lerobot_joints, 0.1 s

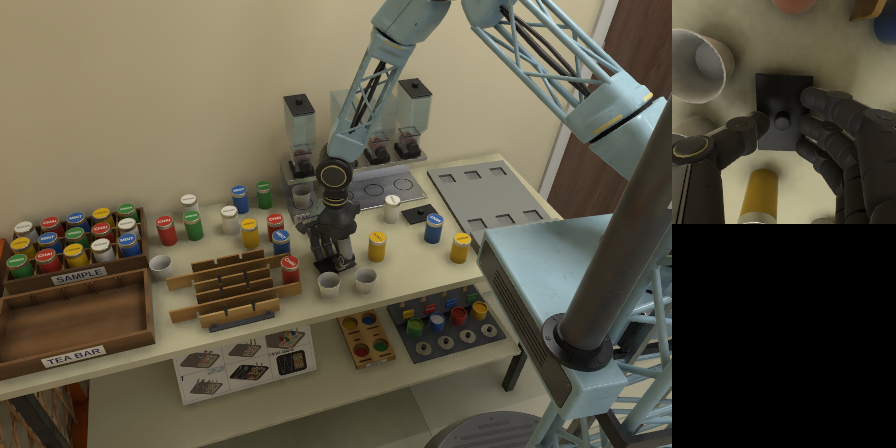R joints -32 57 13 108 -34 20 54, 504 417 35, -1 0 -100, 95 31 -1, 28, tips 0 -27 176, 30 25 178, 0 24 178, -30 25 178. Torso joints 607. Base. Camera -402 600 962, 73 -15 -66, -19 -98 1
{"j1.pos": -32.4, "j2.pos": 57.0, "j3.pos": 13.3, "j4.pos": 107.6, "j5.pos": -34.2, "j6.pos": 19.6, "j7.pos": 54.0, "grip.pos": 18, "thumb_x.pos": 0.0, "thumb_y.pos": -26.9, "thumb_z.pos": 175.6, "index_x.pos": 30.3, "index_y.pos": 24.8, "index_z.pos": 178.0, "middle_x.pos": 0.0, "middle_y.pos": 24.1, "middle_z.pos": 178.0, "ring_x.pos": -30.3, "ring_y.pos": 24.8, "ring_z.pos": 177.9, "t1.pos": 607.4, "forward.pos": 0.0, "left.pos": 0.0, "turn_left.pos": 0.0}

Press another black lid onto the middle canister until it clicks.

{"j1.pos": -32.3, "j2.pos": 57.0, "j3.pos": 13.3, "j4.pos": 107.5, "j5.pos": -34.2, "j6.pos": 19.7, "j7.pos": 54.0, "grip.pos": 13, "thumb_x.pos": 0.0, "thumb_y.pos": -22.9, "thumb_z.pos": 175.6, "index_x.pos": 30.3, "index_y.pos": 19.8, "index_z.pos": 178.0, "middle_x.pos": 0.0, "middle_y.pos": 19.2, "middle_z.pos": 178.0, "ring_x.pos": -30.3, "ring_y.pos": 19.8, "ring_z.pos": 177.9, "t1.pos": 607.4, "forward.pos": 0.1, "left.pos": 0.0, "turn_left.pos": 0.0}
